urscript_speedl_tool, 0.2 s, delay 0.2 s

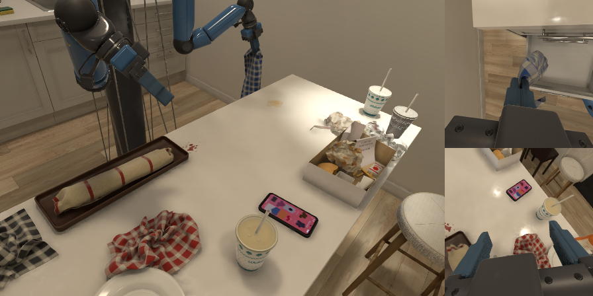R -104 322 571, 73 67 -11, 26 -42 -87, 94. L 214 500 1415, 38 92 11, -72 37 -58, 4. Base. Camera 1560, 6 63 78, 100 -9 0

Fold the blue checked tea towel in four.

speedl(in_tool([0.000, 0.000, 0.000, 0.00, 0.00, 0.00]), a=5) # right
rq_move(1) # right
speedl(in_tool([0.017, -0.133, -0.122, 0.33, 0.03, 0.13]), a=5) # left
rq_move(249) # left
set_base([0.000, 0.000, 0.00])
